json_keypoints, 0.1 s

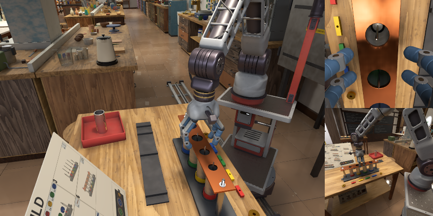R 820 -4 146, 1 1 -100, 70 -71 0, 66, tips 18 -41 146, 18 41 146, -18 41 146, -18 -41 146. Base. Camera 1343 219 572, -71 -51 -48, -57 82 -2
{"arm": {"points": [819.4, -4.7, 265.6, 790.2, 26.5, 145.5, 850.5, -34.3, 145.6], "thumb": [18.3, -40.7, 146.5], "index": [18.4, 40.9, 146.4], "middle": [-18.4, 40.6, 146.4], "ring": [-18.4, -41.0, 146.4]}, "base": [0.0, 0.0, 0.000]}

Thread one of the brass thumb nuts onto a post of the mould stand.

{"arm": {"points": [818.7, -4.3, 284.6, 789.2, 27.0, 164.6, 849.7, -34.1, 164.6], "thumb": [18.3, -41.3, 146.5], "index": [18.4, 41.5, 146.4], "middle": [-18.4, 40.4, 146.5], "ring": [-18.4, -41.1, 146.4]}, "base": [-0.1, 0.0, 0.000]}
